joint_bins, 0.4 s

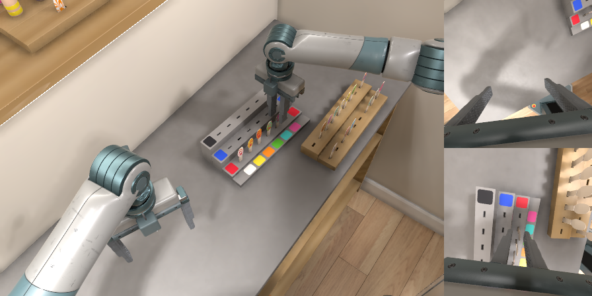R joints 58 17 -67 65 58 -88 -63, 701 -125 82, 0 0 -100, -96 -28 0, 28. L joints 46 56 -52 125 70 -102 59, 471 315 213, 0 0 -100, 0 -100 0, 128. Torso joints 845. Base. Camera 123 288 952, 53 -21 -82, -47 -88 -8

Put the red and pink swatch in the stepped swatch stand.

130 148 133 152 135 117 128 55 128 128 128 128 128 128 128 255 128 128 128 128
